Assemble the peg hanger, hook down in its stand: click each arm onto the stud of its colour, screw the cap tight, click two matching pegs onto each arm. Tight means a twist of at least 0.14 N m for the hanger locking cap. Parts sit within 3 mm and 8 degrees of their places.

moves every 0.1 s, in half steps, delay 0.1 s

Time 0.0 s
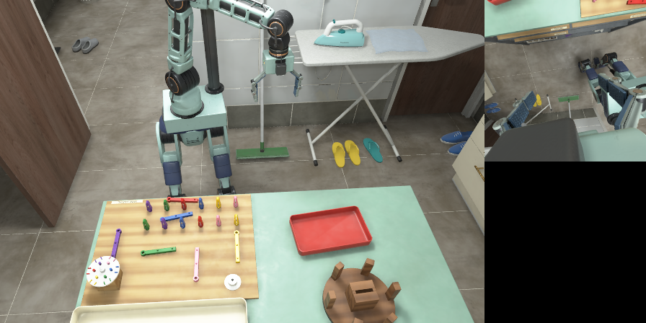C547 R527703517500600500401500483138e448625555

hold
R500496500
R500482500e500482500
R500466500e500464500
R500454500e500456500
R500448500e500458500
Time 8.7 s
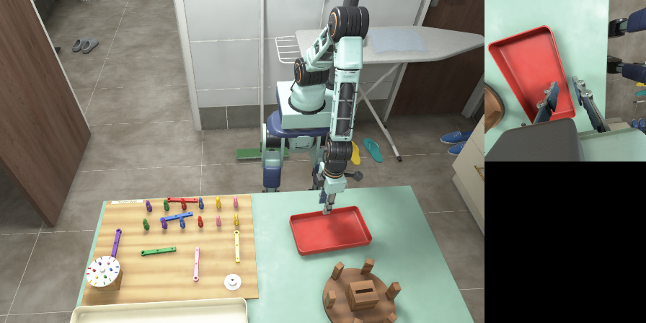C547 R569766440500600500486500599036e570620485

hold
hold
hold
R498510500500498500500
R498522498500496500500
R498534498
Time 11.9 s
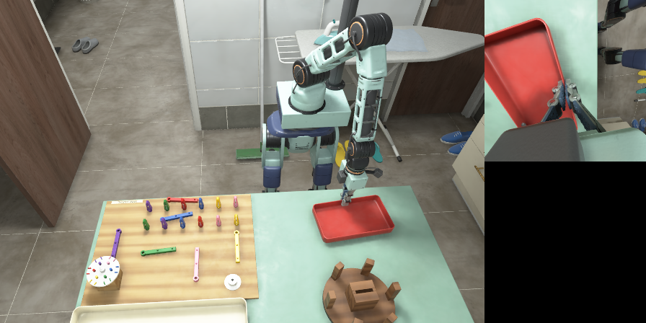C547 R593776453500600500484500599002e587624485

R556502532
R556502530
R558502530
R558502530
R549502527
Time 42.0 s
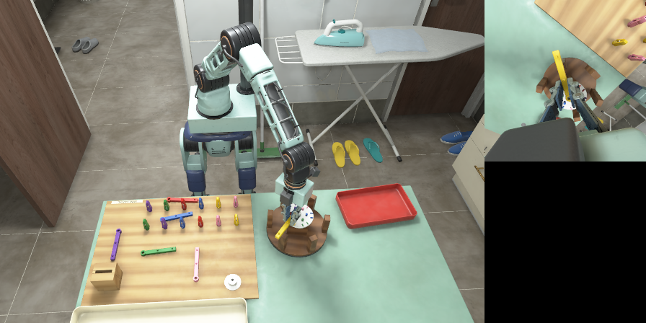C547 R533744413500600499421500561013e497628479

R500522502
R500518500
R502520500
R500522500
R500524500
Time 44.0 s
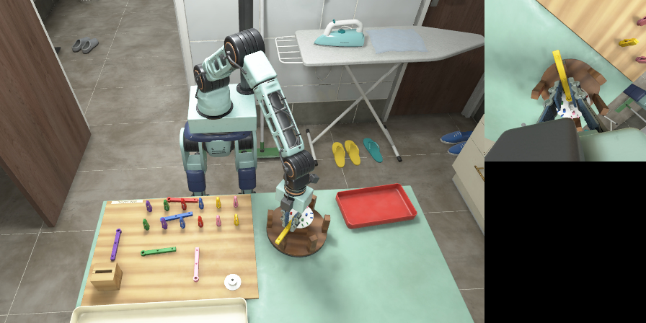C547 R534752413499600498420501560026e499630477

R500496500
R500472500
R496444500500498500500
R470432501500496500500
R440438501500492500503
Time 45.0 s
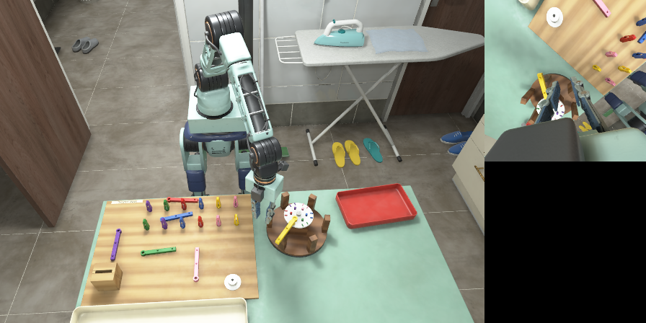C547 R508739413499600498413500550029e484620483

R373516503500484502500
R373518503500484502500
R373518503502484502500
R371518503502484502500
R373518503500484502500
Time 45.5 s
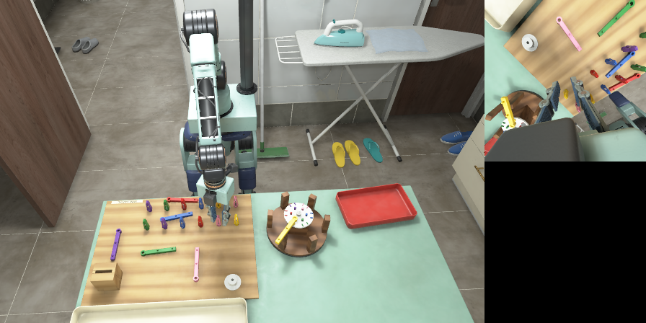C547 R470744414500600499406500534029e465619483

R373518503500484502500
R373518503500484502500
R371518503500484502500e431518492
R371516503500484500500
R375518502500484500500
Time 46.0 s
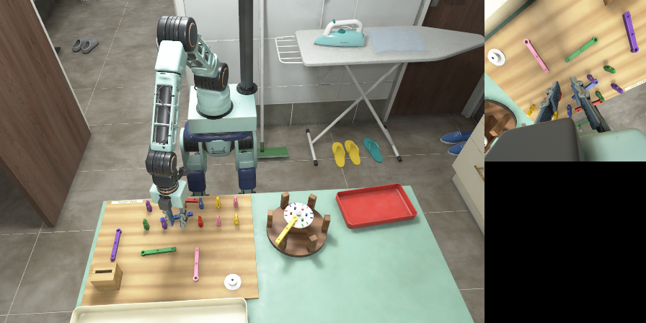C547 R435749415500600500402500520029e447623481

R375518500500484502500
R377520502500484502500
R375526502500484502500
R377536502500486500500
R384544504500486500500
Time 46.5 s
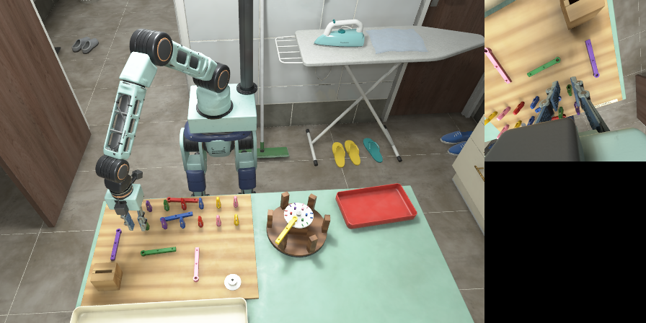C547 R404754415500600500400500506029e433631479

R410554502500488502500
R438560501500492502500
R470552500
R492536499
R502516498
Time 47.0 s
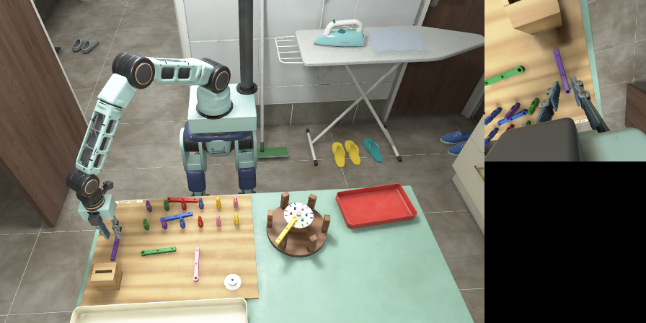C547 R383769416501600501400501497029e419647475

R502506500498500502500
hold
hold
R504518500
R506534499500500500471
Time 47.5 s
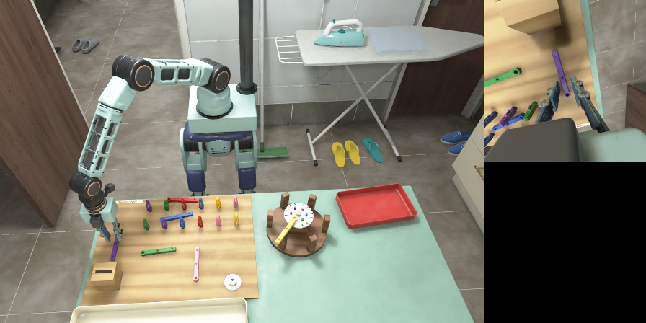C547 R383771416500600500400500497029e419646475

R504528500
hold
hold
hold
hold
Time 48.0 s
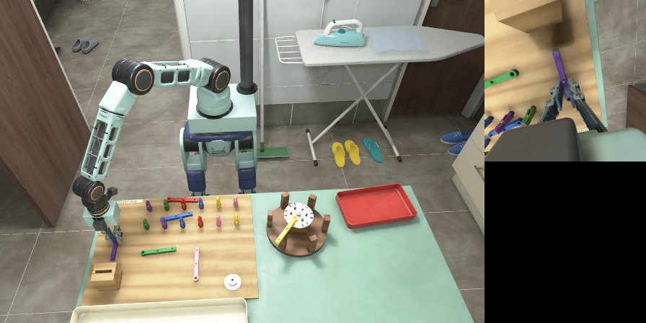C547 R384775416500600500400500497013e418649474

R500496500
R500472500
R502442500
R510408503500494500500
R523394505500484500500
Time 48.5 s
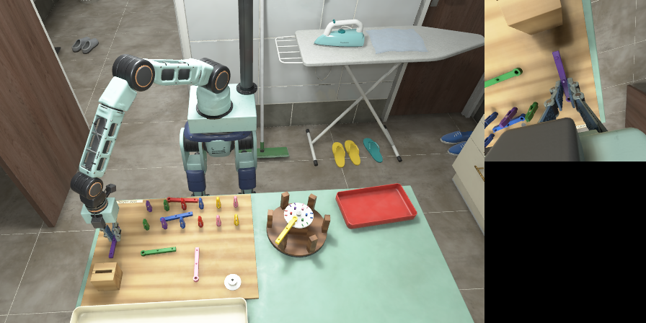C547 R384767416500600500400500496013e421641477

R555408508502464500500
R590434512502442500500
R613462515502428500500
R621476518502422500500
R621484520502422498500
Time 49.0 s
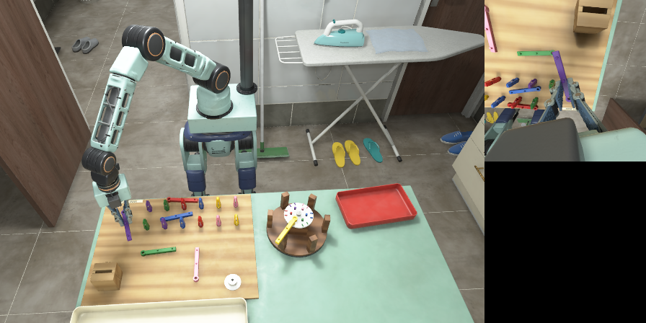C547 R402748418499600499410499457013e430627485

R621484518502422498500
R619484518502422498500
R621486516502420500500
R623486518502420500500
R621484518502422498500
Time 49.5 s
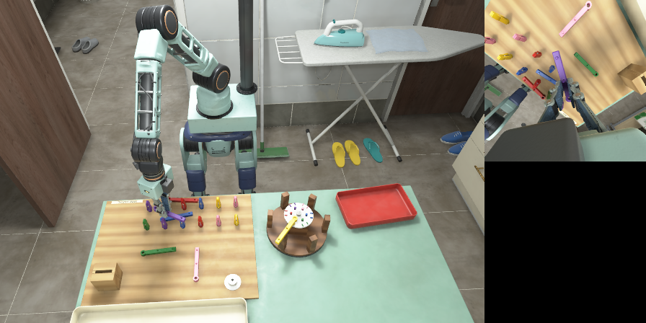C547 R435744424499600500465499406013e440618492

R621484518502422498500
R621484518500422498500e521490508
R623484518500420500500e519494504
R621484518500420500500e520496498
R619484518502422498500
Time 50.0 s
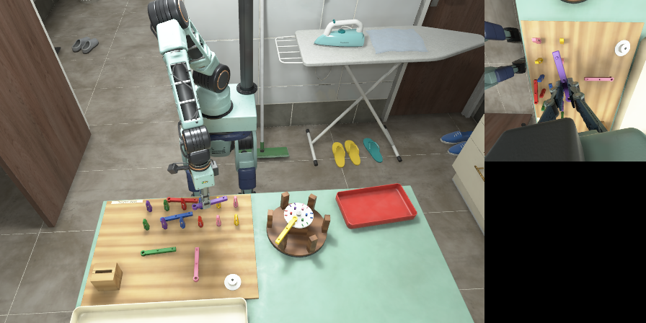C547 R471739429499600499545500411013e449614494

R621484518502422498500
R621486518502422500500
R621488518500422500500
R621490518500422498500
R623490518502422498500
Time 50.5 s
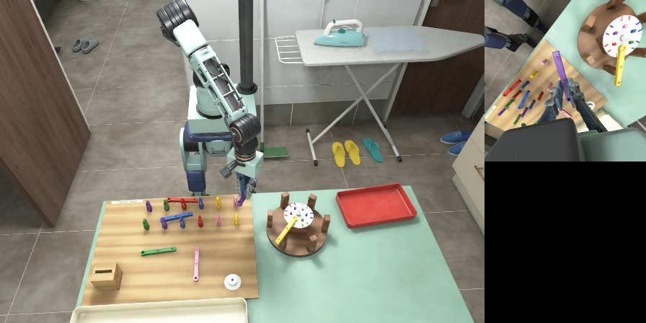C547 R501735434499600500591501459013e455615489

R621492518502422498500
R617500517500424498500
R599516517500436498500
R572534512500454498500
R539544506500474498500
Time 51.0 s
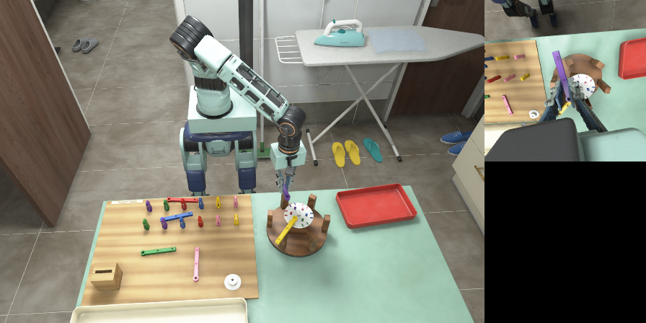C547 R532735439499600501596501528013e465624476

R510542501
R498524500
R498508500
hold
hold
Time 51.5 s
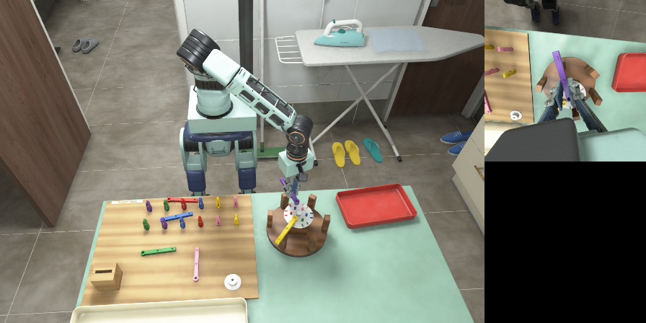C547 R537743440500600500592500539013e468628471

R498520500498502502500
R496538502498504502500
R498536502
R500522502
R500518500
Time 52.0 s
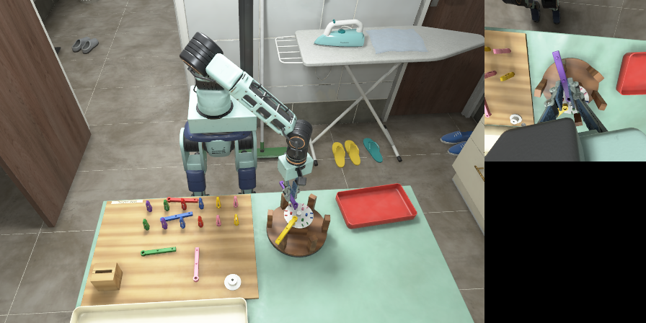C547 R537749440499600500593501537013e470631469

R500520500
R500522500
R500524500
R500530500
R498538500
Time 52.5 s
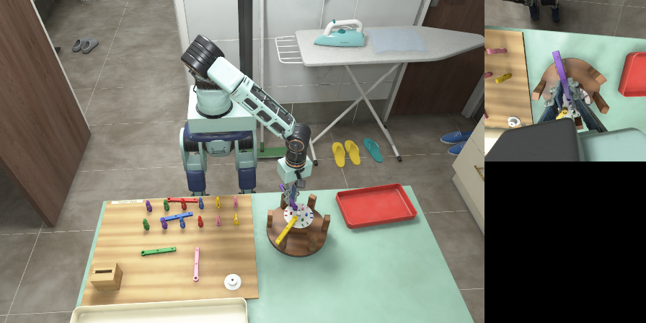C547 R537752440499600499593501537013e471632468

hold
R498534500
R498514500
R500494500
R500490500
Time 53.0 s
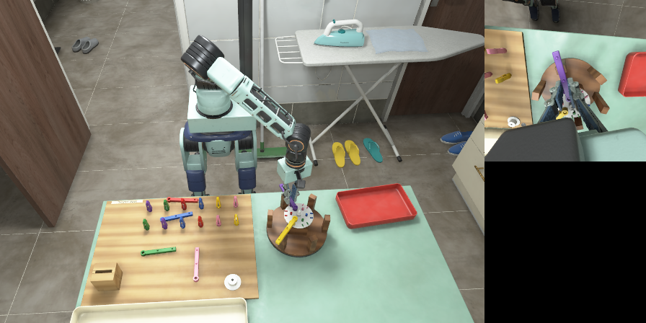C547 R537752440499600499593501537013e471631468

R500492502500500500500
hold
hold
R500504498
R500510498500500500513
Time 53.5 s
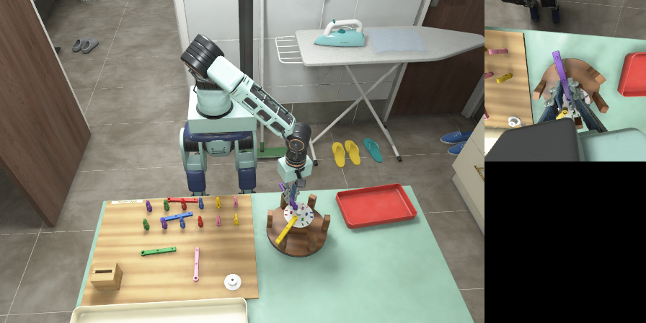C547 R537751440499600499593501537013e471631468

hold
hold
R500500500
R500496500
R500472500
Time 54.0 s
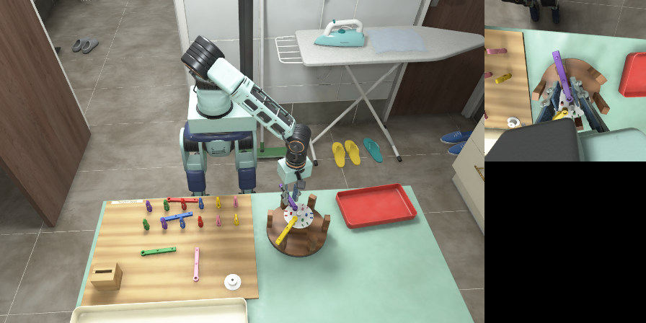C547 R537753440499600499593501537026e471632468

R496446500500504500500
R470438500500514500500
R437446499500528500497
R405472499500542500497
R387498499500552500497
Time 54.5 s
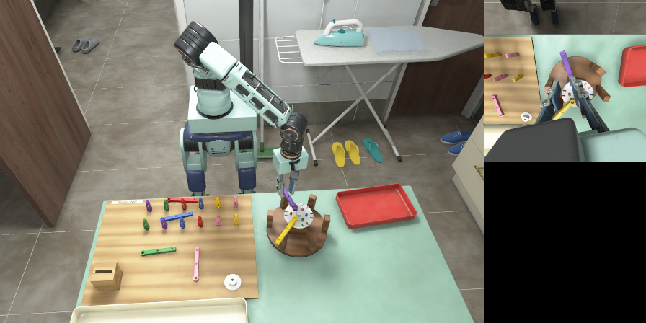C547 R528740440499600499597501523024e462621479

R379512498502556500500
R379516498502556500500
R379518498500556500500
R377522500500556500500
R381524500500556500500
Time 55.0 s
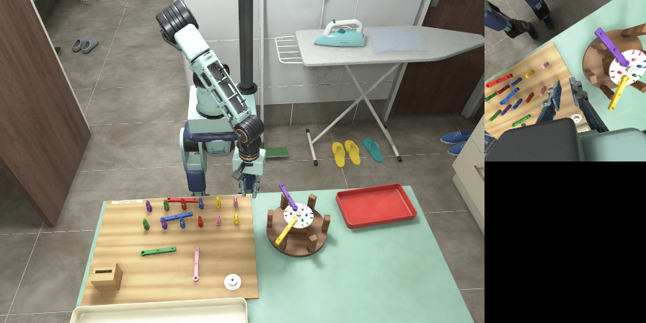C547 R498743439500600499597500475023e453615489

R379528498500556502500
R381528500500554502500
R381528500500554500500e461506511
R379528498500554500500e457510507
R379528498500554502500
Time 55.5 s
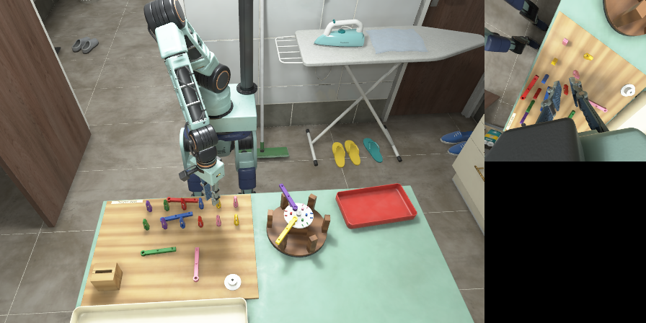C547 R462751439501600500567499426023e441616495

R381528500500556502500
R385526499500554500500
R405520499500542500500
R434516500500530502500
R466508500500516502500
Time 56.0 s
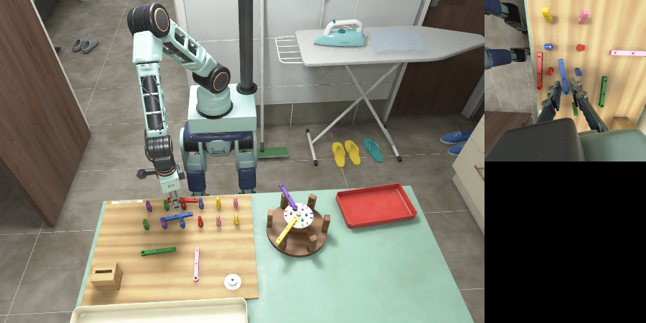C547 R433758439501600500527500404023e431620495

hold
R500500500500500502500
hold
hold
R500508500
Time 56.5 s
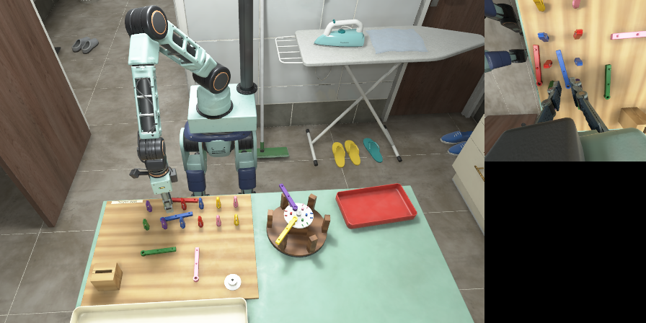C547 R430758439500600500523500403023e431620495

R502518500
R502532500
R500540500
R500540500
R500536498
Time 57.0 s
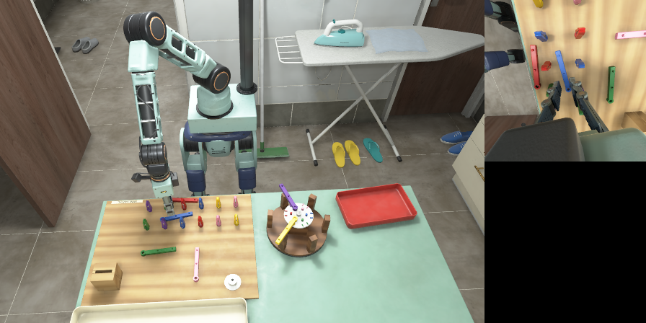C547 R430764439500600500523500403023e430624491

R500534500
R500530500
R498518500
hold
hold
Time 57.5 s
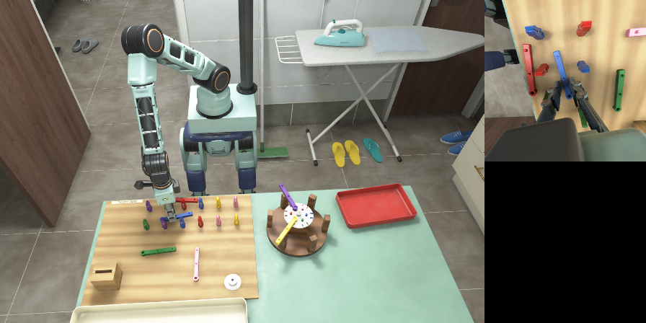C547 R430773439500600500523500403023e428628485

R502510500
R500518500498498500477
R500514500
R500504500500500500500
hold
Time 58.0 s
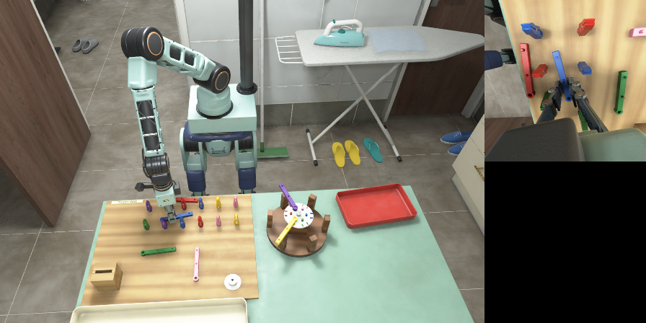C547 R430775439500600499524500403014e428630484

hold
hold
R500494500
R500470500
R500440500
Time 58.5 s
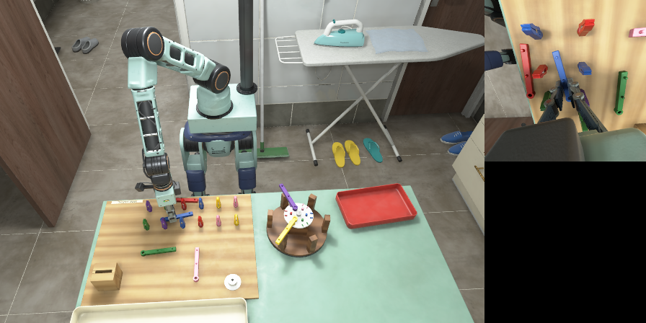C547 R430774439500600500524500403013e428628485

R500406502
R506388501
R544400497502504500500
R585428490502508500500
R613452485502510500500
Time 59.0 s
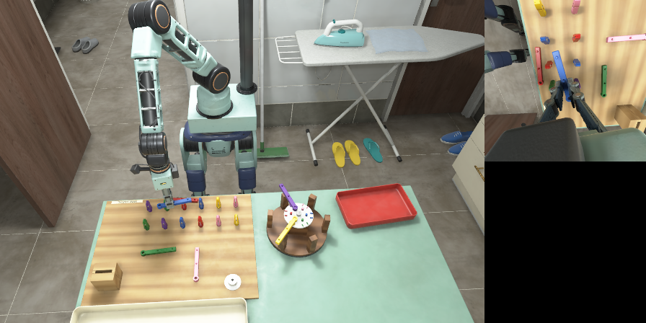C547 R434751439500600499522499403013e435617498

R623466486502510498500
R623472486500508498500
R625472485500508498500
R623474488500510498500
R623474486500510498500
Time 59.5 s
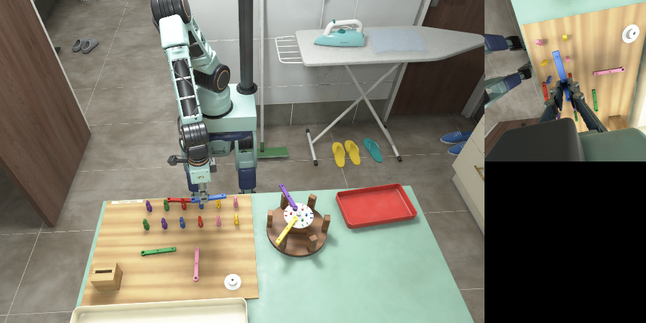C547 R466741435499600500514500401013e450612498

R625476483500510498500
R625482483500510498500
R625484485500510498500
R625486485500510498500
R625490485500510500500
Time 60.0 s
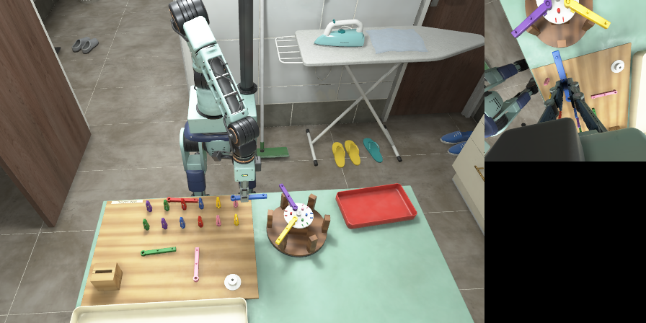C547 R500735431499600500504500400013e463613491

R625494485500510500500
R627498485498510498500e553534458
R627500485498510498500
R623500486500510498500
R621504486500510498500
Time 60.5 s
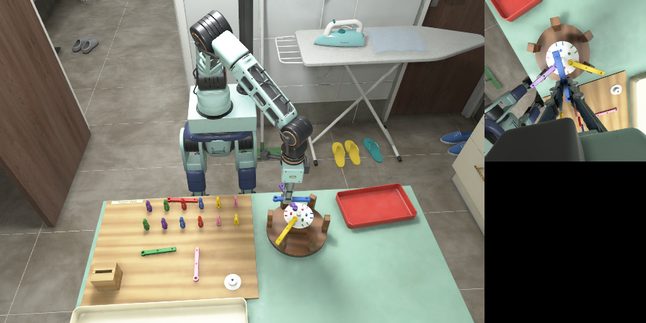C547 R535733427499600500494500400013e479622479

R601520488498508498500
R575534491498506498500
R539544493
R512542497
R498526500
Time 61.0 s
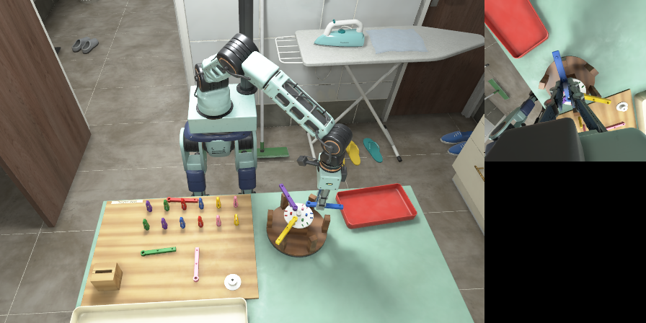C547 R559741424499600500487500401013e495635471

hold
hold
hold
R498520496
R495538495
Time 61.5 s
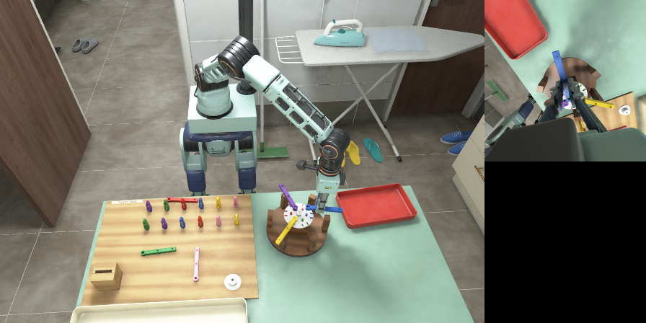C547 R559743424499600500488500401013e495635471

R497538494
R500522498
R500518500
R500520500
R500524500
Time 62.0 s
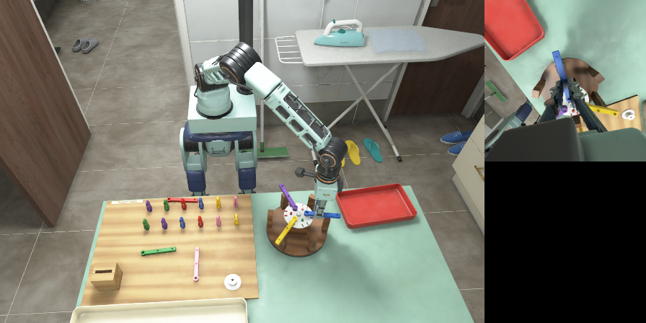C547 R558751423499600500488500401013e496638469

R500524500
R500532500
R500538500
R500538500502500500500
R500534500
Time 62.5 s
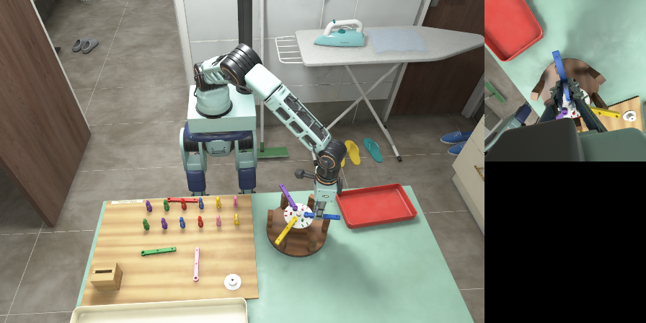C547 R558752423500600499487499401013e497639468

R500514500
R498496500
R498490502
hold
R500496500
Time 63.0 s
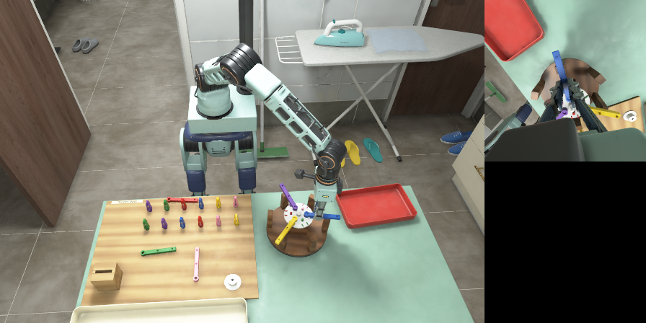C547 R558752423500600500487500401013e496638469

hold
hold
R500504500
R500510500500500500513
hold
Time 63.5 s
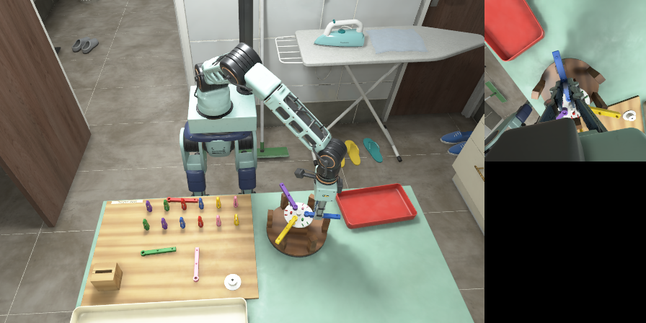C547 R558752423500600500487500401013e497638469

hold
hold
R500496500
R500472500
R494444503
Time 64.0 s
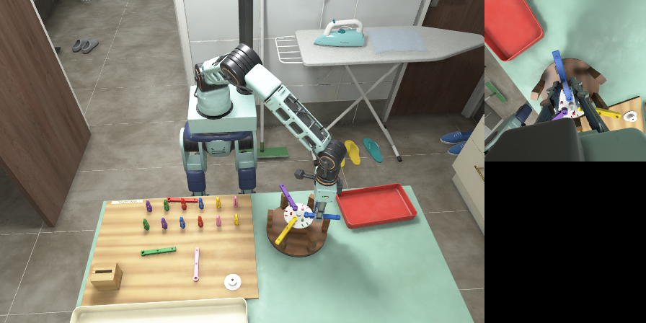C547 R558752423500600500487500401026e496638469

R461432511
R422442523500498500503
R393464531500498500503
R381490534
R375504535502498502500
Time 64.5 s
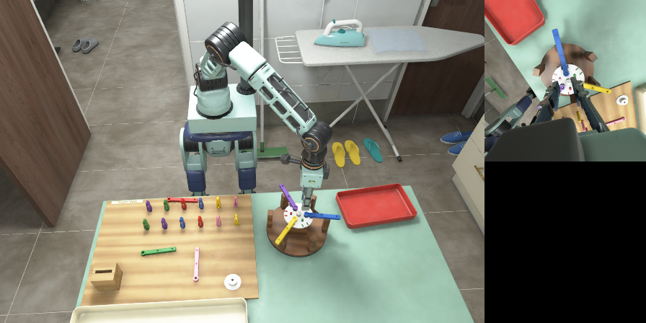C547 R544738427500600499488499401029e485625477

R375506535e432462540
R375510537502498502500
R373514537
R377516536
R375520537502498502500
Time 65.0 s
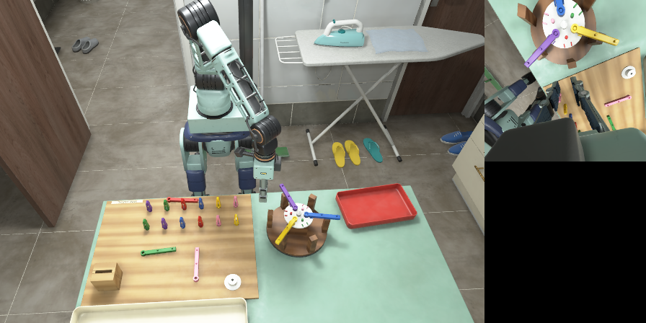C547 R510741437500600499490499401029e467614490

R377524534
R377528534
R379528534500498502500
R377530536
R377530536
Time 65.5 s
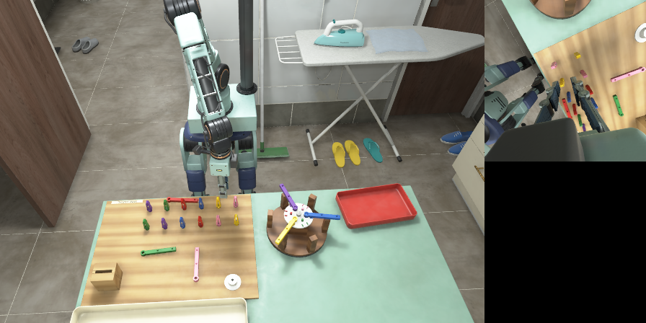C547 R473748448500600500491500400029e454610501

R377528534502498502500
R377528534
R381528534
R403522529
R432516520
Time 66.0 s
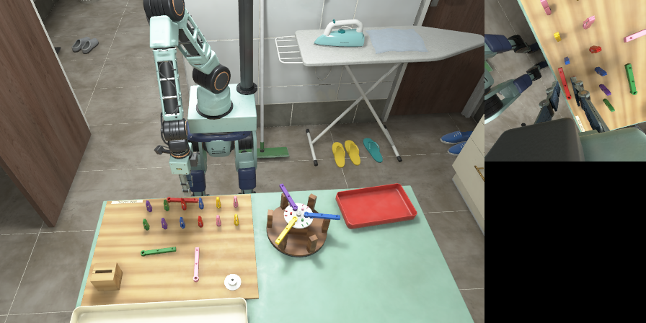C547 R443755456501600501492501400029e442611504

R465508510
R488502501
R500500498500498502500
hold
hold
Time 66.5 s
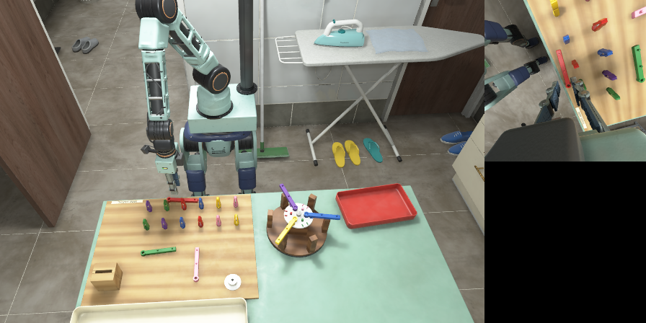C547 R433758459500600500493500400029e438612504

R500508500
R502520498498498500500
R502534498
R500542500
R500542500
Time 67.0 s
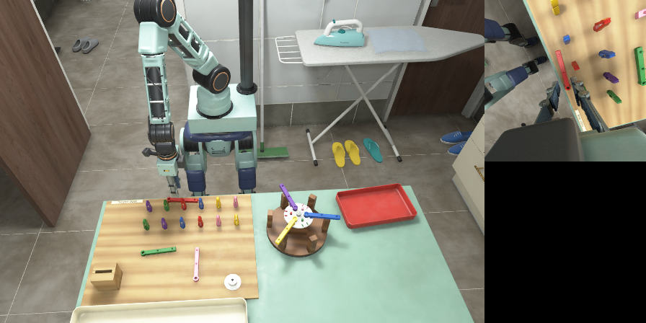C547 R434763459500600500494500400029e436616499

R500536498
R500534498
R500532500
R500520500
hold
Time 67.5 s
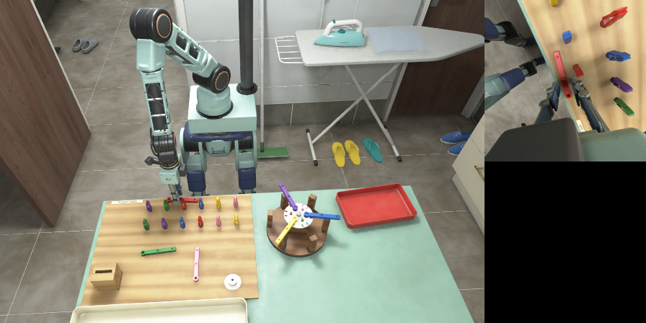C547 R434772459500600500494500400029e434621491

hold
R500508504502500500500
R500516504502500500471
R498512502
hold
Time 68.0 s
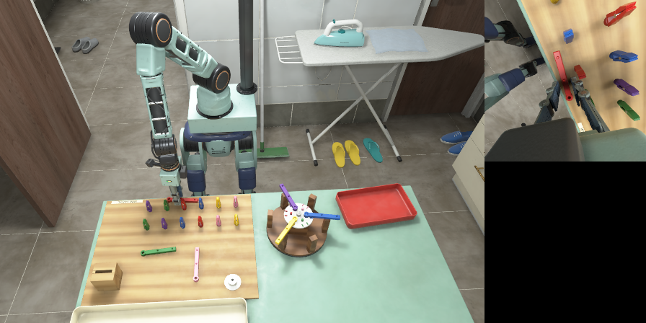C547 R434775459500600501494501400027e434622489

hold
hold
hold
R502496500
R500470500
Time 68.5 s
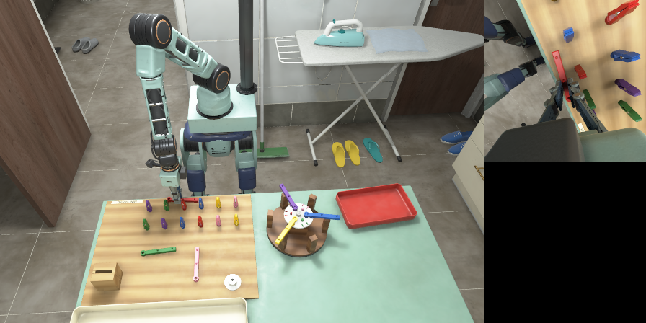C547 R433775459500600501494501400013e434622489

R500438500
R500406500
R506390497500506498500
R537402488502536498500
R570430476502568498500
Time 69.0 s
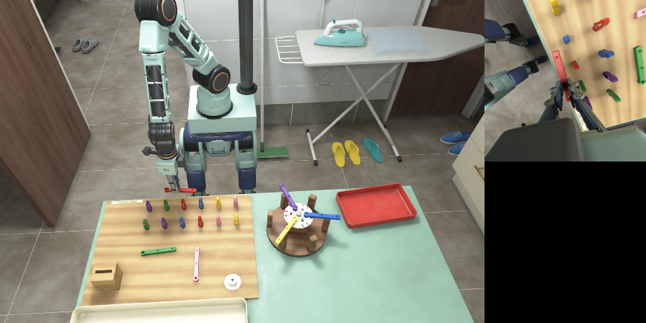C547 R434756459499600500492500400013e439612505

R587458468502582500500
R591472467500588500500
R593478469498590498500
R593478469498590498500
R589478469500588498500
